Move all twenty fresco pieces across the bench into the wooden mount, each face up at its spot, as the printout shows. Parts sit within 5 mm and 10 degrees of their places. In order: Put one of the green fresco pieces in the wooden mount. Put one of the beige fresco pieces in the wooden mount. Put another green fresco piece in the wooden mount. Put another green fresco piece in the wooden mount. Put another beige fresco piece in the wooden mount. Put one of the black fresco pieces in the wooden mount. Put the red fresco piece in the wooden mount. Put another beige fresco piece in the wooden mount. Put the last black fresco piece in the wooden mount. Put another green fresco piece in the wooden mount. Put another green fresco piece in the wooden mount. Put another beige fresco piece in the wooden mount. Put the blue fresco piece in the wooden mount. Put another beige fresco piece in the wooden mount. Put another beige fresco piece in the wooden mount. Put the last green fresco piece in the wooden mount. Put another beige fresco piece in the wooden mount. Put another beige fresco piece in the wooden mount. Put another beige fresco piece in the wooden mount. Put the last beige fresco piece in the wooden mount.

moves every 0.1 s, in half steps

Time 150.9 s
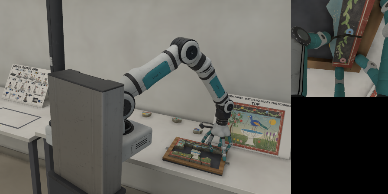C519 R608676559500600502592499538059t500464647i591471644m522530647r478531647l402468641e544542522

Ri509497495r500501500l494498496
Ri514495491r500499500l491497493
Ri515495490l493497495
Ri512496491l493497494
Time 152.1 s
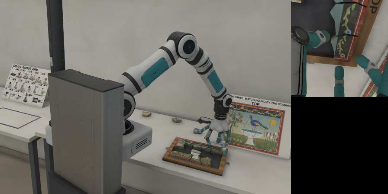C519 R603668560501600502592499540061t500462647i613464629m522531647r477531647l387464629e539535520

R407472519500488500500
R397484520500484500500
R395492518500478500500
R395496518500472502500
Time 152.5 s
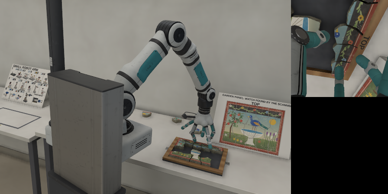C519 R582664564501600502586498551061t500462647i613463629m522531647r477531647l387463629e527525522

R395498520500470502500
R395500520500468500500
R393502520500468500500
R395502518500468502500
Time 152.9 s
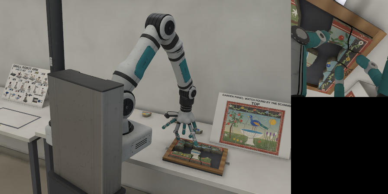C519 R559664569501600502572498569061t500462647i613463629m522531647r477531647l387463629e516519524

R395500518500466502500
R395500518500466500500
R395500520500468500500
R395500520500468502500
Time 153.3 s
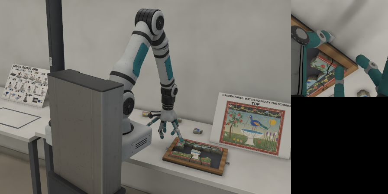C519 R536665573501600501552498585061t500462647i613463629m522531647r477531647l387463629e506516526

R397502518500468502500
R397502518500468502500
R397500520500466502500
R395500520500466502500
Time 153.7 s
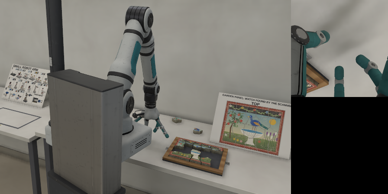C519 R513665577501600501529499596061t500462647i613463629m522531647r477531647l387463629e495514529

R395500518500468502500
R397500518500468502500
R397500518500468502500
R395502520500468502500
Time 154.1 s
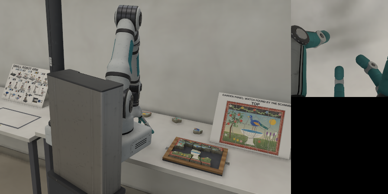C519 R490666582500600501505499600061t500462647i613463629m522531647r477531647l387463629e484514531

R395502520500466500500
R397500520500466500500
R397500520500468502500
R395500518500468504500
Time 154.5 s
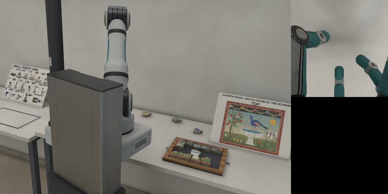C519 R467666586501600500480500598061t500462647i613463629m522531647r477531647l387463629e473516534

R395500518500466502500
R397500520500466502500
R397502520500468502500
R397502520500470502500
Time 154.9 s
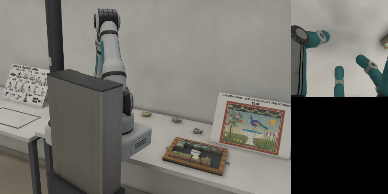C519 R444667590500600500456500590061t500462647i613463629m522531647r477531647l387463629e462519536

R395500520500472502500
R401498517500476502500
R411500515500482502500
R429500511500488502500
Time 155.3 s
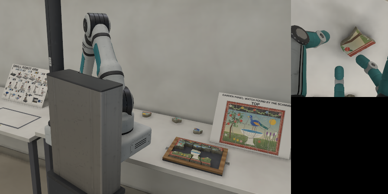C519 R422667595500600500441500580061t500462647i613463629m522531647r477531647l387463629e451524538

R449500510500492502500
R468498506500494500500
R488498501500498500500
hold
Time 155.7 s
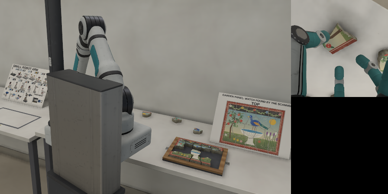C519 R414667596500600500437500578061t500462647i613463629m522531647r477531647l387463629e447527539

hold
hold
hold
R502512498500502500500
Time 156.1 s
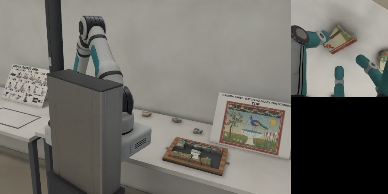C519 R414668596500600500437500578061t500462647i613463629m522531647r477531647l387463629e447527539

R502526500500504500500
R502540500
R502544498500502500500
R502538498
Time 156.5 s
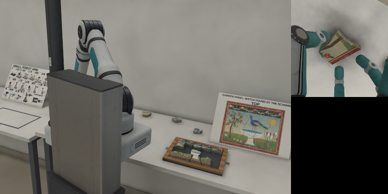C519 R415677596500600499439501579061t500462647i613463629m522531647r477531647l387463629e445531543

R502526498
R502512498
hold
hold
Rt500503500m499498500r502498500
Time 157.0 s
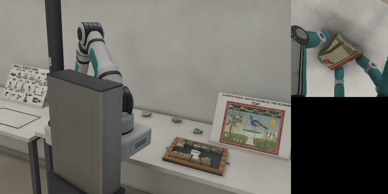C519 R415679596500600500439500579061t500462647i613463629m522531647r477531647l387463629e444534544

Rt500506500m497495500r504496500
Rt500506500r504496500
Rt500506500m497495500r504495500
Rt500506500m496495500r503495500
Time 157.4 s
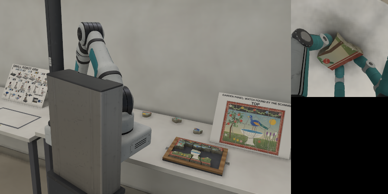C519 R415679596500600500439500579049t500469648i613463629m519527647r481527648l387463629e444534544

Rt500502499m499499499r501499499
Rt500505498i499500501m498497498r502497498l501500501
Rt500508496i494502505m496494497r504494497l505501504
Rt500510496m495492497r505492497l506502505
Ri494502505l506502505
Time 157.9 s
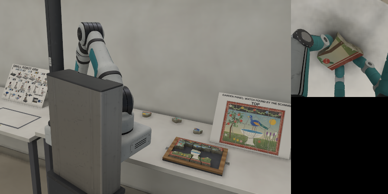C519 R415679596500600499439501579046t500470647i608465633m518526647r482526646l392465633e444534544

Ri494502505l506502505
Rt500510496i494502505l506502505
Ri494502504l506502504
Ri502499498l498500498
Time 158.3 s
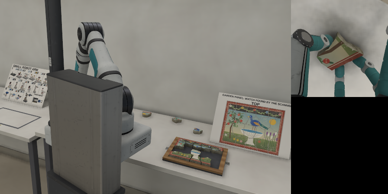C519 R415679596500600500439501579046t500470647i601467639m518526647r482525646l399467639e444534544

Ri502499498m497492497l498499498
Ri502499498l498499498
Ri502499498l498499498
Rm496493497
Ri503499497l497499497
Ri503499497l497499497
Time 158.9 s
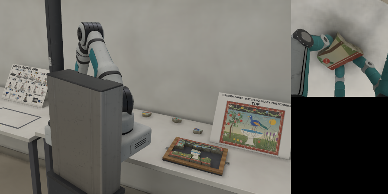C519 R415679596500600500439501579046t500470647i605466635m518526647r482525646l395466635e444534544

hold
hold
hold
R500476500
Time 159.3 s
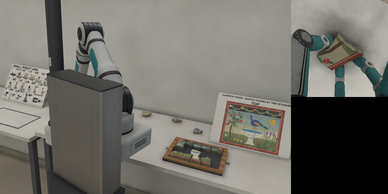C519 R415679596500600499439501579046t500470647i608465632m518526646r482525646l392465632e444534544

R504452498
R517444493
R537450487
R567462479500498500500
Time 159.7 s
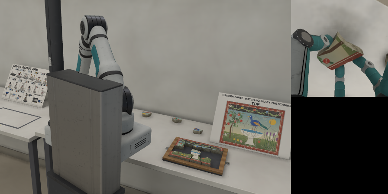C519 R420668595500600500439500579046t500470647i608465632m518526646r482525646l392465632e449526539

R588474471500494500500
R600484466500492500500
R602490466500490500500
R602496466500488500500
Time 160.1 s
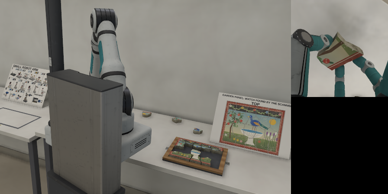C519 R442665588499600500434499575046t500470647i608465632m518526646r482525646l392465632e460519535

R602498468500488498500
R602498468500488498500
R602498466500488498500
R602498466500488498500
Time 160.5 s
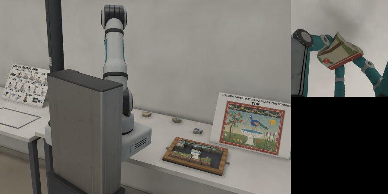C519 R464665581499600500427500568046t500470647i608465632m518526646r482525646l392465632e471515532

R602498466500486498500
R602498466500486498500
R602498466500488498500
R602498466500488498500
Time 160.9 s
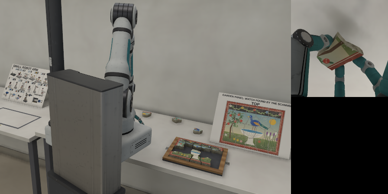C519 R486666575499600500421500561046t500470647i608465632m518526646r482525646l392465632e481512528

R602498466500488498500
R602498466500488498500
R602498468500488498500
R602498468500488498500
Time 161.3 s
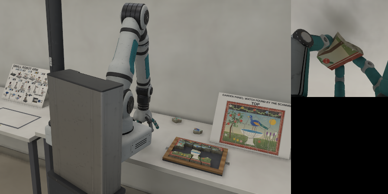C519 R508665568499600500415499553046t500470647i608465632m518526646r482525646l392465632e492512525

R604498466500488498500
R604498466500486498500
R602498468498486498500
R602500468498488498500
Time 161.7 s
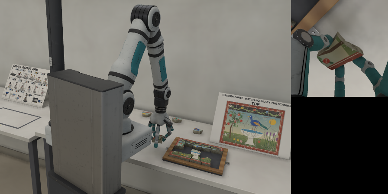C519 R531665561499600500410500544046t500470647i608465632m518526646r482525646l392465632e503513522

R602502468500488498500
R594506469500490498500
R580510474500492498500
R557516482
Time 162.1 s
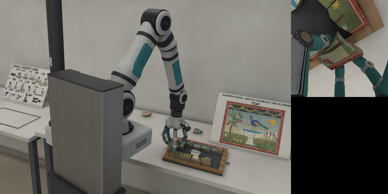C519 R549668555499600500407499538046t500470647i608465632m518526646r482525646l392465632e513516520

R533518489500498498500
R514512495500498498500
hold
hold
